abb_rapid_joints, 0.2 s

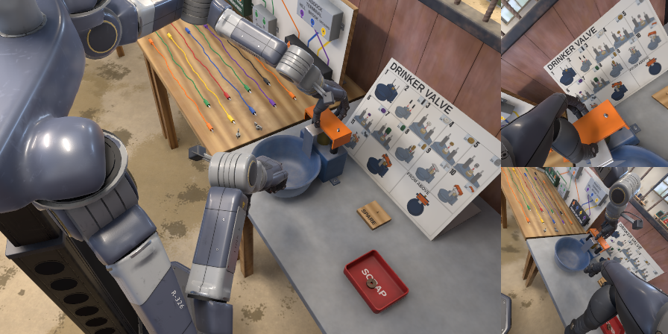R joints 59 50 -96 128 42 -75 20, 362 -70 233, 0 0 -100, 72 70 0, 96, tips 16 -12 123, 24 105 124, 6 106 126, -10 40 66, -21 40 59. L joints 31 76 -99 78 42 -63 76, 619 150 189, 1 -3 -100, -97 -24 0, 53, tips 15 -11 124, 24 -78 125, 6 -78 125, -10 -43 56, -22 -41 51. Torso joints 720. Base. Camera 215 -581 978, 15 61 -78, 97 -25 -1
T_ROB_R: MoveAbsJ [59.1,50.1,-95.5,127.7,41.7,-74.6,19.7], vmax, fine, tool0;
T_ROB_R: g_MoveTo 96.0;
T_ROB_R: Set_thumb [15.6,-11.7,123.0];
T_ROB_R: Set_index [24.1,105.4,124.4];
T_ROB_R: Set_middle [6.2,106.0,125.6];
T_ROB_R: Set_ring [-9.6,40.0,66.1];
T_ROB_R: Set_little [-21.5,39.6,59.1];
T_ROB_L: MoveAbsJ [31.2,76.1,-98.9,77.6,41.9,-63.0,75.7], vmax, fine, tool0;
T_ROB_L: g_MoveTo 52.6;
T_ROB_L: Set_thumb [14.8,-10.8,124.2];
T_ROB_L: Set_index [24.4,-78.4,125.2];
T_ROB_L: Set_middle [5.7,-78.3,124.8];
T_ROB_L: Set_ring [-10.2,-42.9,56.2];
T_ROB_L: Set_little [-21.9,-41.4,50.9];
Set_torso [720.5];
Set_base [0.0,0.0,0.0];

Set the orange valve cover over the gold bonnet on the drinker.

T_ROB_R: Set_thumb [15.5,-12.0,123.6];
T_ROB_R: Set_index [24.0,105.1,124.4];
T_ROB_R: Set_middle [6.2,105.9,125.5];
T_ROB_R: Set_ring [-9.7,40.0,65.4];
T_ROB_R: Set_little [-21.3,39.5,58.5];
T_ROB_L: MoveAbsJ [31.6,76.0,-99.1,78.0,41.5,-63.0,75.8], vmax, fine, tool0;
T_ROB_L: g_MoveTo 37.7;
T_ROB_L: Set_thumb [16.2,-34.2,120.5];
T_ROB_L: Set_index [23.7,-67.5,124.4];
T_ROB_L: Set_middle [5.3,-66.6,121.7];
T_ROB_L: Set_ring [-10.5,-42.3,56.0];
T_ROB_L: Set_little [-21.2,-40.7,51.4];
Set_base [0.0,-0.1,0.0];
